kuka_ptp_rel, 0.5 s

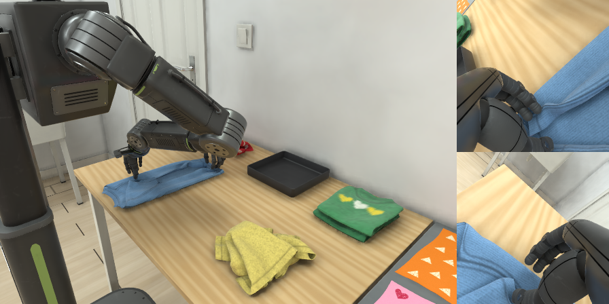R joints 49 20 -109 115 20 -45 33, 227 99 801, 0 6 -100, 11 99 6, 28, tips 12 19 104, 18 60 105, 3 60 105, -10 60 102, -23 61 92. L joints 66 19 -103 74 96 -42 -48, 473 -3 792, 1 13 -99, 8 99 13, 28, tips 12 -19 104, 18 -59 105, 3 -60 105, -10 -60 102, -23 -61 92. Torso joints 781. Base. Camera -165 -818 1311, 60 68 -42, 75 -67 -1

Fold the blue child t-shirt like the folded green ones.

R: PTP_REL {A1 -1.36, A2 -2.42, A3 0.72, A4 -3.38, A5 -2.33, A6 3.35, A7 1.01}
R: GRIP(28.6)
L: PTP_REL {A1 2.19, A2 0.89, A3 -2.88, A4 1.20, A5 -1.03, A6 -0.57, A7 2.22}
L: GRIP(28.0)
